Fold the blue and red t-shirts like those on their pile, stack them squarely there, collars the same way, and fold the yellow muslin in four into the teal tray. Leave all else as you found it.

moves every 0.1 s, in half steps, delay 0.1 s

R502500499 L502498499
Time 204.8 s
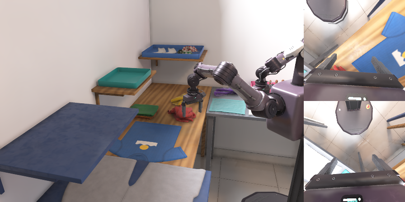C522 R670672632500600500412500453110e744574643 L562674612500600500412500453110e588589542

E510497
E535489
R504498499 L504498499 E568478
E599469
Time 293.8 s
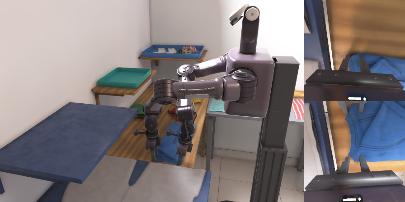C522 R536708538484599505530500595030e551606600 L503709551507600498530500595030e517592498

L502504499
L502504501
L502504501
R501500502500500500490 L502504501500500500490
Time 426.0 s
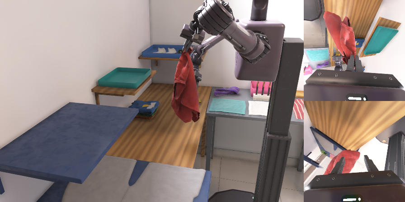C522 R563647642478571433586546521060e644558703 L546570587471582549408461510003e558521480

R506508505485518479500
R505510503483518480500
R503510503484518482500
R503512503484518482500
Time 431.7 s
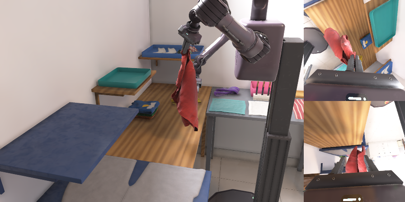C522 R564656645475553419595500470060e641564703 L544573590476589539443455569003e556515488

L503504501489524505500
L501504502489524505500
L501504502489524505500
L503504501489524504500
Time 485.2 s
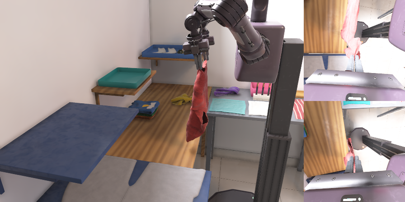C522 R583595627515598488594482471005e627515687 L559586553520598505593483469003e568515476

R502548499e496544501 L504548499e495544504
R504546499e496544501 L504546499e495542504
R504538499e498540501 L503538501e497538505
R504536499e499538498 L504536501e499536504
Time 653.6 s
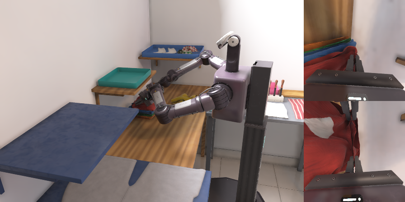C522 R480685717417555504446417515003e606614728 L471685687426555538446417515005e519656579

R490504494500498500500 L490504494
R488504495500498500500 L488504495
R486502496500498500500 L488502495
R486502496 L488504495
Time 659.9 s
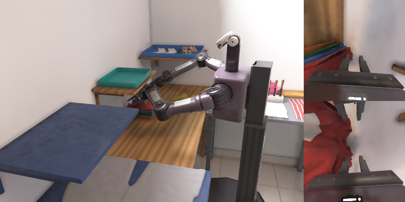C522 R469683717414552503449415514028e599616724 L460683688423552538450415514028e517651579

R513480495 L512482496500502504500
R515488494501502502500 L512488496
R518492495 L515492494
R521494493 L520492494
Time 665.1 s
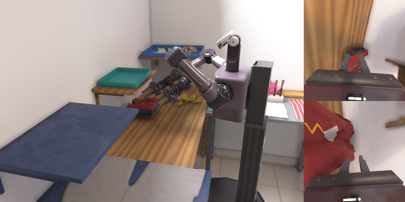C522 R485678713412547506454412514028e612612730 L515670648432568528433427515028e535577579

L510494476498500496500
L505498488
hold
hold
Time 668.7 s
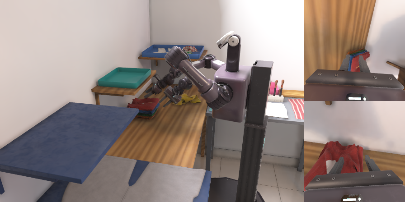C522 R488679711420558518513488598066e611623732 L517669643434571527431430517028e535576574

R493502461484518499500
R493506461486518499500
R492508464487516498500
R493516470494508497500
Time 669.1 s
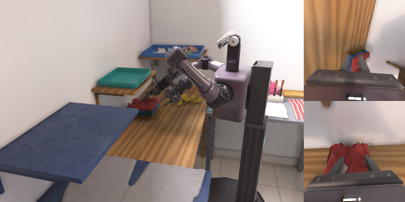C522 R487680704423561521527500596066e604624729 L517670643434571527431430517028e535576574

R496524475503502496500
R497528486
R498528492504500498500
R501530497e488506495
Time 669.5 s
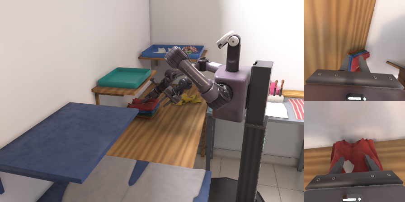C522 R485685699426563523530501595066e599626725 L517670643434571527431430517028e535576574

R501532497
R500530500
R502526499
R502520499
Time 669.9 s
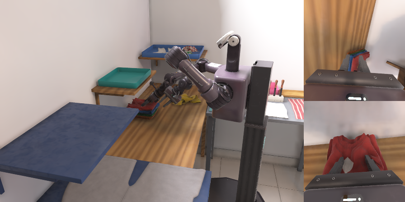C522 R485692699426563524530500595066e598628725 L517669643434571527431430517028e535576574

R502516499
R502514499499500498500
hold
hold
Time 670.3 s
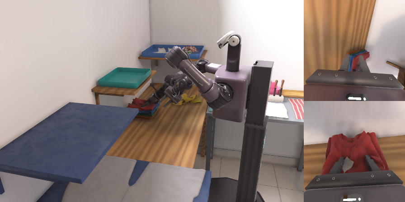C522 R485694699426562524531500595066e597629724 L517669643434570527431429517028e534576574

hold
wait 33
R502502499
R503490501
R505478502
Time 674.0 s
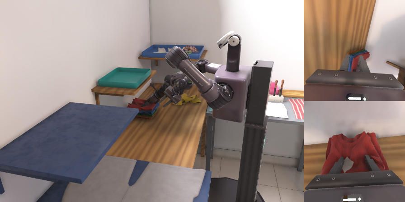C522 R485693699426563524531500595066e597629724 L517669643434571527431430517028e534576574

R508464502
R516458505496498497500
R524456510495498498500
R535462520493500499500
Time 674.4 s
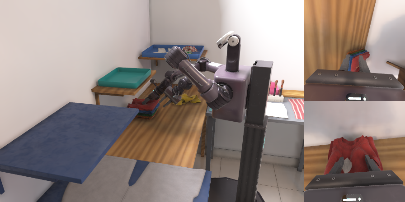C522 R487686700427564522530501595066e600627726 L517670643434571527431430517028e535576574

R543468525493502499484
R545474528492502498500
R544482527492504493500
R545486528490506490500
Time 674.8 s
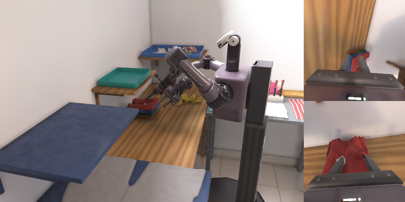C522 R496680706428566519531506595066e609624731 L517669643434571527431430517028e535576574

R545488528490506490500
R545490530492506489500e534486509
R548492531491506487500
R550490530491506487500
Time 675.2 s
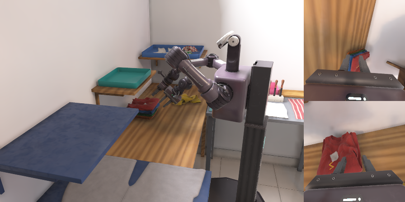C522 R506678712434574517536510593050e617622734 L517670643434571527431430517028e535576574

R549492528490506490500
R548494527490506490500
R550494526491506487490
R552492525492506484500
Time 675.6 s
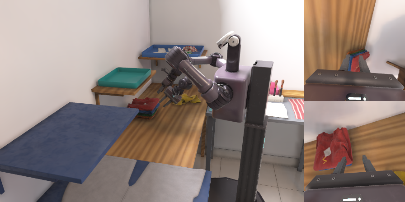C522 R517676719442580514541514590050e625621736 L517669643434571527431430517028e535576574

R552494522491508482500
R554494521491510480500
R556494520492510477500
R555494518492510477500e503474496
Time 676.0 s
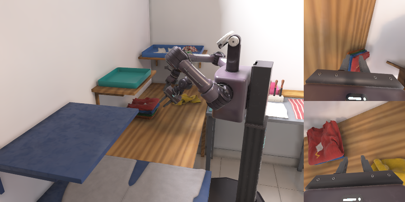C522 R528675725454588511549514586040e630619736 L517669643434571527431430517028e535576574

R556496516492510477500e502468495
R553496515493510479500e502470495
R546496510494508480500e500476496
R535496506494506485500e498482496
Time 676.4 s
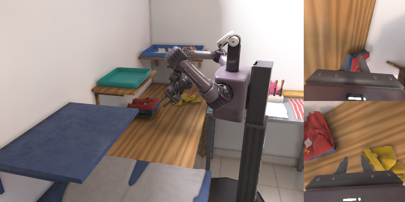C522 R540675729470595509557511582040e632614736 L517669643434571527431430517028e535576574

R524498503497504490500e498486496
R513498502
R504498498
hold
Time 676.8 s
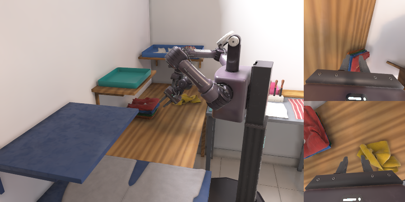C522 R544674730476597507559509580040e633611735 L517670643434571527431430517028e535576574

hold
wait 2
R503502496499500498500 L501498488498500496512
R503508496499498498500e492494498 L499498478497500495500
R502514495500496496500e492492498 L497496465495500491500
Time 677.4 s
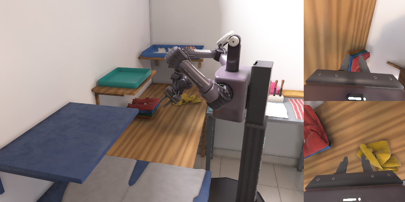C522 R544675730477597507559509580040e632611735 L517669642435572526430431517028e534576573

R502516492500492496500e489492497 L496496454493500488500
R504520491502492495500e489494497 L496494446492500484500
R504524491502492495500e486492496 L495494439491502482500
R505526493501490493500e485494497 L498494436491502482500
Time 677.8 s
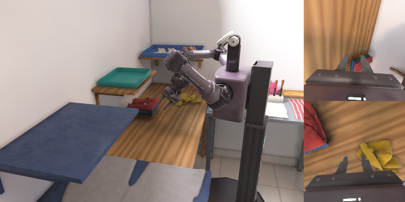C522 R545680729480598506555506583040e631609734 L516669632443579522423439521040e533577559

R505524493499490494500e485496497 L498494437491500482500
R505526493499492494500e482496496 L499494439489500483500
R504526495501490493500e482494496 L501496438489500483500
R504526495501490493500e482496496 L501496438490500481500
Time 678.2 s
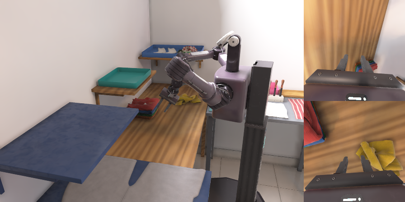C522 R545686727485599504549504587040e629608734 L515667619454588516417452526040e533581542

R504524495499492494500e482498496 L502496436491500480500
R503524494500494496500e485500497 L503494437492500477500
R503524494500494496500e483504498 L506496438492500477500
R504526495500494496500e483506498 L507496437492498477500
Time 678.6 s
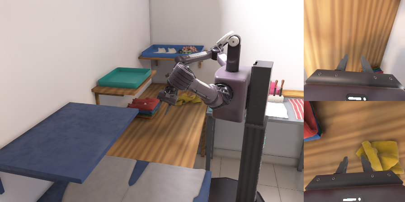C522 R546692726489599504544502590040e626607733 L515667605470595511410468529040e536588527

R503524496498494496500 L508496439492498477500
R504522498498494496500 L509496445491500478500
R504518498500496496500 L509496452492500481500e513506482
R504514498501496497500 L508498464495500487500e518494486
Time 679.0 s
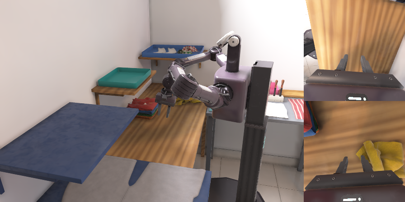C522 R546697726492600502540501592040e623609733 L517666593486599505406485530040e538594517

R504510498 L507496474497500490500e514490492
L504498486
R502500499500500500500
L502500499
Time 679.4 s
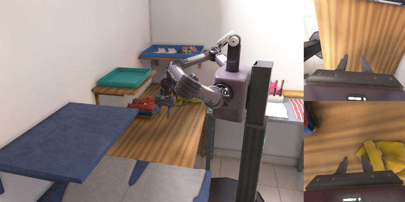C522 R547699726493600502539500592040e622609733 L518666588492600503405492530040e541594514

L502498499
hold
hold
R503498501 L503498501
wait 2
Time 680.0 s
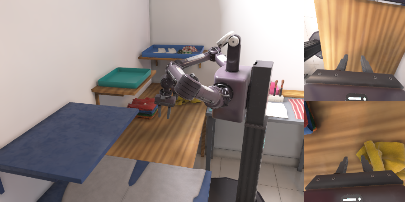C522 R546699726493600502539500592040e622609733 L518666588492600503405492530040e541594514

hold
R503502501
R503508501499500498500
R503516501
R503520501499500498500
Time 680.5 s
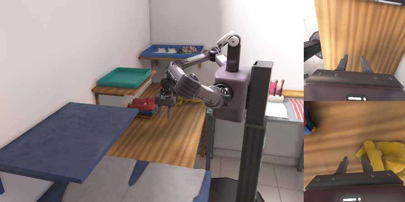C522 R547700726494600502539501592040e622610733 L518666588492600503405492530040e541594515

R504524503499500498500
R502526504499500498500
R503526501
R503522501499498498500
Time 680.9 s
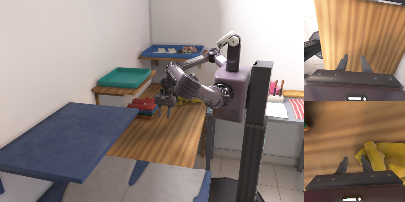C522 R547705727496600501539501592040e620612733 L518666588492600503405492530040e541594515

R503514501
R503510501
hold
R502500499
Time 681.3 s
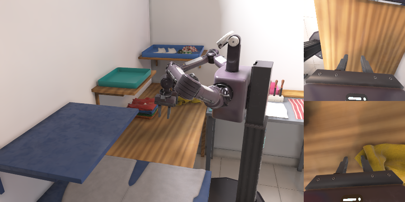C522 R547709727497600501538501593040e619613733 L518666588492600503405492530040e541594515

hold
hold
hold
R502500499
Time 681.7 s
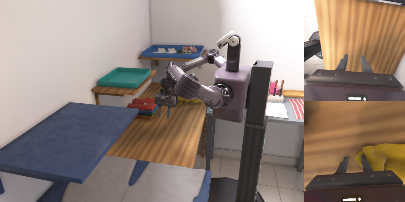C522 R547709727496600501538501592040e619614733 L518666588492600503405492530040e541594515

R502502499
hold
hold
R502500499
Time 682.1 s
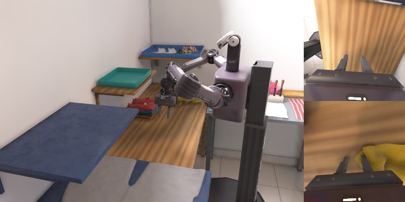C522 R547710727496600501538501592040e619614733 L518666588492600503405492530040e541594515

hold
R502502499
R503502501500500500486
R504500507
R505498509
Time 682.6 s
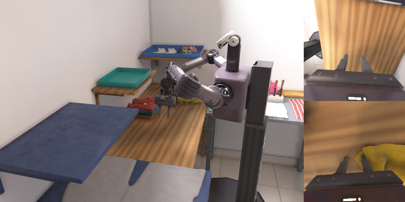C522 R547710728497600501538501593040e619614733 L518666588492600503405492530040e541594515

R506498506
R505498504
R504498507
R504498507500500500478
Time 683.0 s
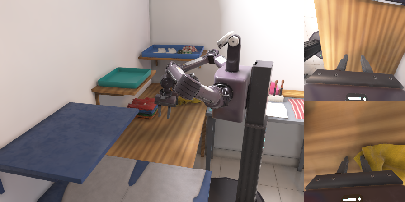C522 R548710729497600501538501592029e619614733 L518666588492600503405492530040e541594515

hold
R504500503500500500486
R506500506
R506498508
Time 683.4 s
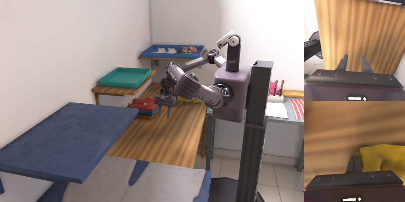C522 R548710730497600501538501592000e620614733 L518666588492600503405492530040e541594515

R503500505
R501502502
R502502499
R502504499
hold
